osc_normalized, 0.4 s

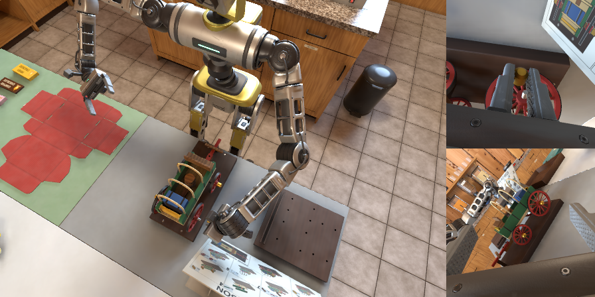R 328 -347 216, 57 82 -1, 66 -47 -59, 110. L 514 208 77, -5 -38 -92, 99 -13 0, 16. Base. Camera 668 307 953, -44 -19 -88, -44 90 2

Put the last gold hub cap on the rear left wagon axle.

[0.000, 0.000, 0.000, 0.000, 0.000, 0.000, -1.00, 0.052, -0.095, 0.005, -0.001, 0.003, 0.141, 0.86, 0.000, 0.000, 0.000]
